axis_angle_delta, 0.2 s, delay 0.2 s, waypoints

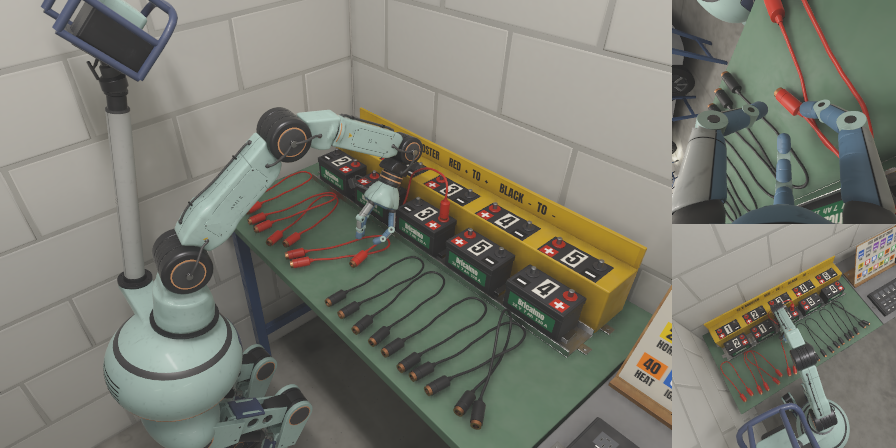R 423 -117 77, -59 -7 -81, 80 10 -59, 43, tips 0 -30 146, 26 15 147, -26 15 146. Base. Camera -265 -962 949, 46 65 -61, 79 -61 -5

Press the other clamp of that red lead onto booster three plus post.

position: -4.5 -0.6 -2.5; rotation: 0.24 -0.96 -0.13 0.4; thumb: 0.0 0.1 0.0; index: -0.1 0.0 0.0; middle: 0.1 0.0 0.0
base: 0.0 0.0 0.0
